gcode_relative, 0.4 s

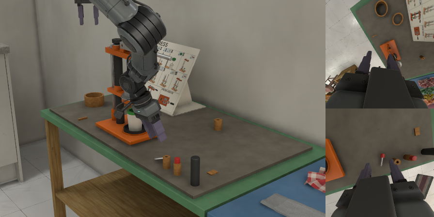R 374 -252 870, 32 -16 -93, -10 -99 13, 54. L 415 245 1182, 0 0 -100, 80 -60 0, 47. Base. Camera -472 -1411 1467, 57 75 -33, 80 -60 -1

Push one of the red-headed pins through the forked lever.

T1 G91 G1 X9.0 Y-25.0 Z-20.4 A8.4 B20.1 C-14.2 S53.7
